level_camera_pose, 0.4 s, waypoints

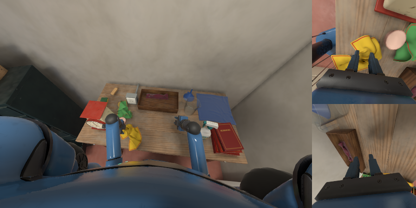R 153 713 331, -21 79 58, -10 57 -82, 30. L -264 799 283, 1 100 4, 7 -4 100, 30. Base. Camera 879, 0 83 56, 100 0 0
R538678333479579558490557418030 L434700321501600504507496600030 B500500500

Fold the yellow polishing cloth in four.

R539680327464574556490557418030 L432706315500600499507501600030
